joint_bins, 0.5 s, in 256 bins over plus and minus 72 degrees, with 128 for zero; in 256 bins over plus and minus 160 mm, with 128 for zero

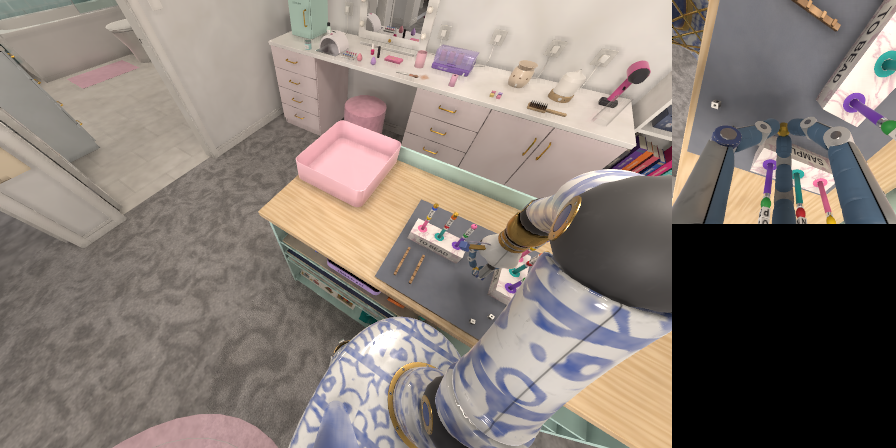R joints -29 19 -34 121 15 44 -12, 436 -9 113, 0 -1 -100, 100 -5 0, 10, tips 0 -14 146, 12 7 146, -10 6 146. Torso joints 504. Base. Camera -1 190 716, 47 31 -83, 55 -83 0

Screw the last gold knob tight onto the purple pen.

135 125 143 99 117 156 71 0 128 128 128 127 127 128 128 128 128 128 128 128 128
